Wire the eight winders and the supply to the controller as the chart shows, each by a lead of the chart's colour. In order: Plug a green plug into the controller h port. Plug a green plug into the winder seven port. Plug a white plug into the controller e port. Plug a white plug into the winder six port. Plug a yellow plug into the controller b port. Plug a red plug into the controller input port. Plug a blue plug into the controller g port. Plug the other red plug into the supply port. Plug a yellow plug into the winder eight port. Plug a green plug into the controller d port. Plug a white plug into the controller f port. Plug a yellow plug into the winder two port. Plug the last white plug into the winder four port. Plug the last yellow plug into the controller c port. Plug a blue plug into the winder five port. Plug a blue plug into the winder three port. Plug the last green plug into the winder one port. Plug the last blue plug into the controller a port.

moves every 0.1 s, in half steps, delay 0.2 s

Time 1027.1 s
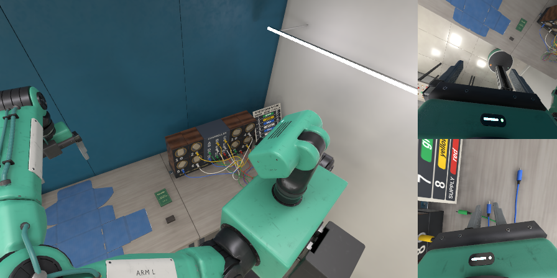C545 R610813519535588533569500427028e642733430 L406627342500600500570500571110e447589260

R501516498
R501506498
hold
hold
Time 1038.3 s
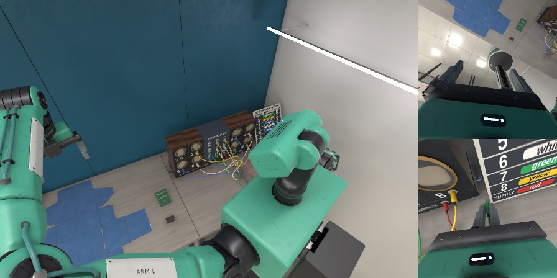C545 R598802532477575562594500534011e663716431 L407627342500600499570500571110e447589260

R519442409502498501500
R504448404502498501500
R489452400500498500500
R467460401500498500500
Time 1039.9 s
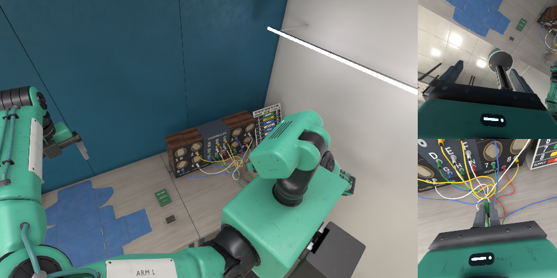C545 R560772467473574562591500540011e662733404 L406627342500600500570500571110e447589260

R398484466e401558510
R397484468e395552508
R396486470499498502500e391546502
R396488471499496502500e390540499
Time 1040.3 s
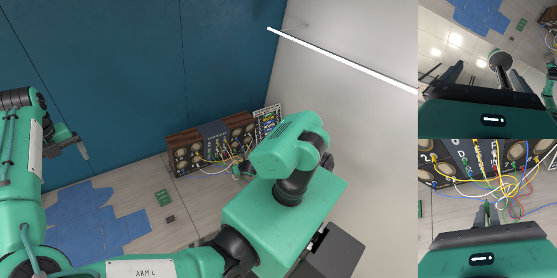C545 R539769460472574561591499542011e641746405 L406628342500600500570500571110e447589260

R397492474e390534499
R394494475e387526500
R395498480500496500500
R395500484
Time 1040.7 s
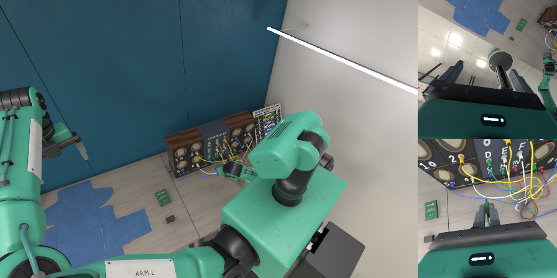C545 R517768454471574561590500544011e618753405 L406628342500600500570500571110e447589260

R394504488
R393508492499498502500
R396510501
R402514518
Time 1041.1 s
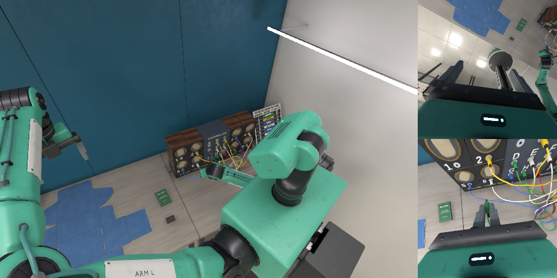C545 R494768452470574560589499545011e596755405 L406628342500600500570500571110e447589260

R414518539499498502500e421480525
R434518559e439476536
R454514569e453476536
R473508558
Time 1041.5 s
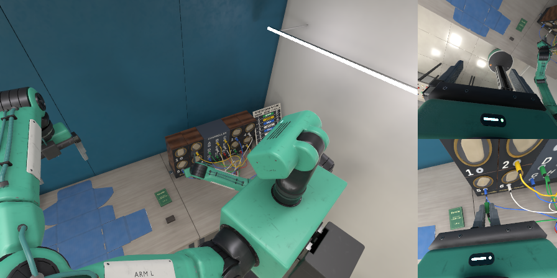C545 R474772457469574560589499546011e579751409 L406628342500600500570500571110e447589260

R485502537
R494500517
hold
hold
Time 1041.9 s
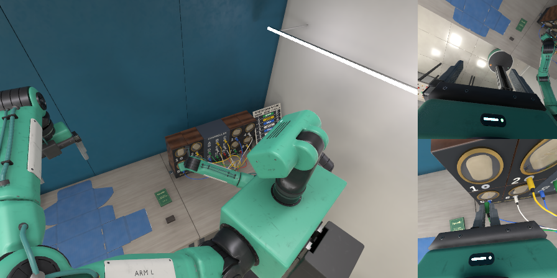C545 R468773468469574559589500546011e575748413 L406628342500600500570500571110e447589259

hold
R504498501
hold
R506498502
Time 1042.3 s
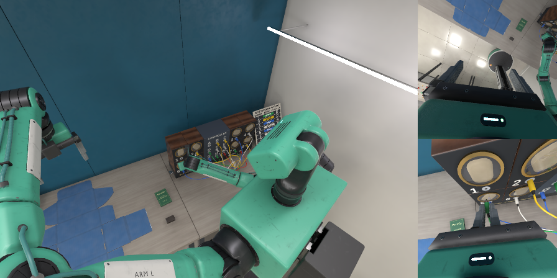C545 R468774468469574559589500546011e575748413 L406628342500600500570500571110e447589260

R506498502
hold
hold
hold
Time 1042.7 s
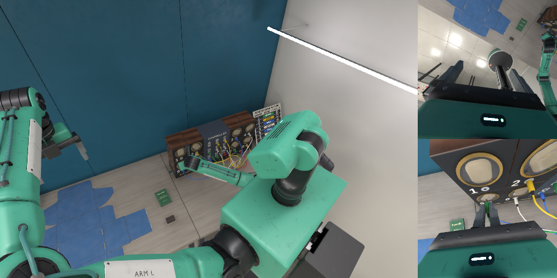C545 R468774468469574559589500546011e575748413 L406628342500600500570500571110e447589260

R497496514502500501500
R491494526
R490494528
R490496522
R492498516
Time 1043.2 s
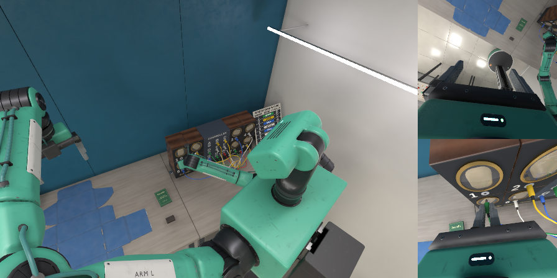C545 R466773472469574560589500546011e573747415 L406628342500600500570500571110e447589260

R495498515
R495496513
R495496515
R493496519
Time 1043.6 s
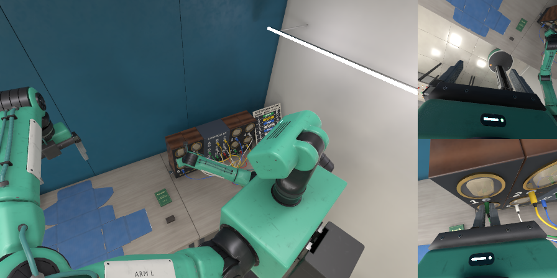C545 R465773475469574560589500547011e571746417 L406628341500600500570500571110e447589260

R493496519
R493498519
hold
R499496508
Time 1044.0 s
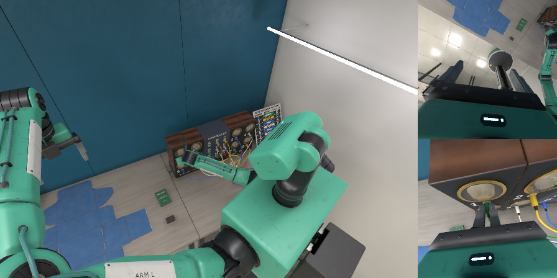C545 R464773476469575559589500546011e570745417 L406628341500600500570500571110e447589260

R502496505
R504496501
R505496498
hold
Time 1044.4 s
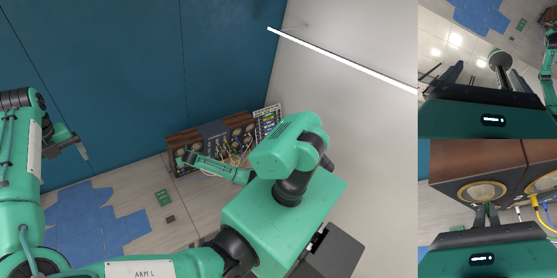C545 R464773476469574559589500546011e570745417 L406628342500600500570500571110e447589260

R505496498
hold
hold
R504498499
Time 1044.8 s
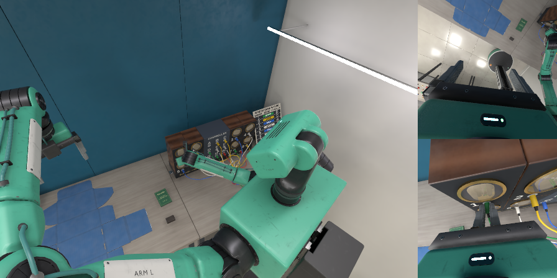C545 R464773476468574560588500547011e571745417 L406628342500600500570500571110e447589259

hold
hold
hold
R503498499
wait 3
R504498499500500500515
hold
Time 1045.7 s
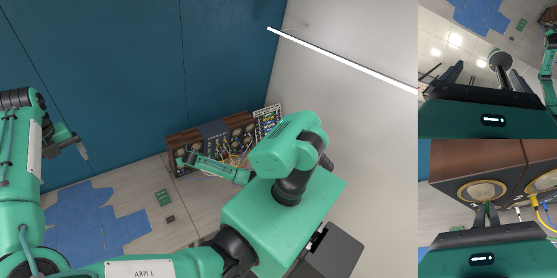C545 R464773476469573560589500546011e571745417 L406628342500600500570500571110e447589260

hold
R502498501
hold
R506482496
R511460487
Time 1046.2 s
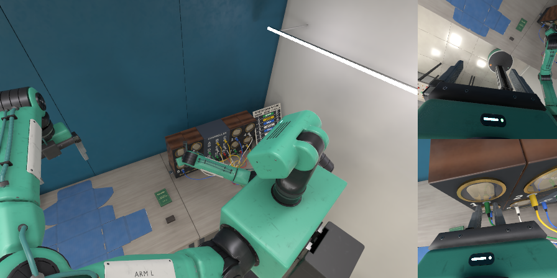C545 R464773476469574560589500546026e571745417 L406628342500600500570500571110e447589260

R518432479500504500500
R524410475500510500500
R545410482498516499500
R575430493498520499500
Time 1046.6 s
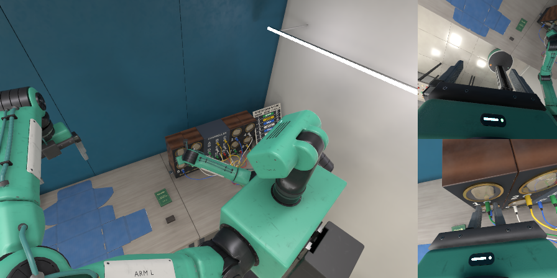C545 R466764473470574561589500545026e571746416 L406628342500600500570500571110e447589260

R601466508496524499500e544512503
R613494521496526499500
R617512529496528499500
R618518527496530499500
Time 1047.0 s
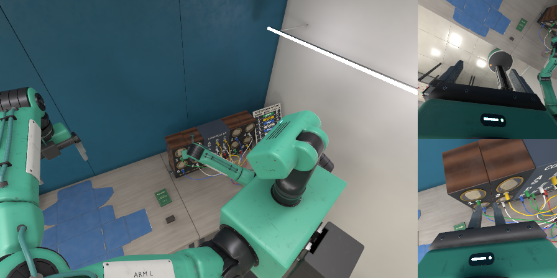C545 R482752472479575563595500532026e579748416 L406628342500600500570500571110e447589260

R618518527496532499500
R616518526496534499500
R616518526496536499500e554510492
R618518527496536499500
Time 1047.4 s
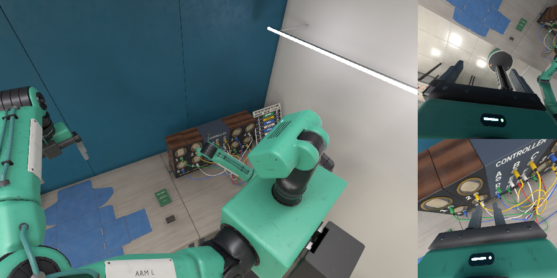C545 R506756477493577564599501511026e592752412 L406628342500600500570500571110e447589260

R618518527496536499500
R618518527496536501500
R616516526496538501500
R614516526496538501500e539502491
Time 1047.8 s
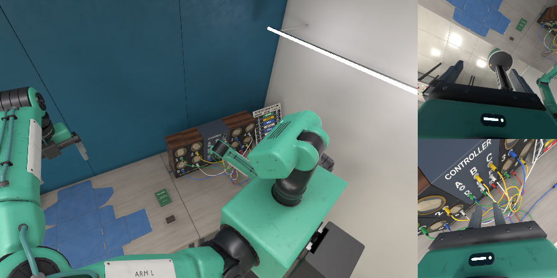C545 R529760482509579561599500486026e603754409 L406628342500600500570500571110e447589260

R615518524496538501500e541500491
R615518524496536501500
R615516524496536501500
R613516523495536502500
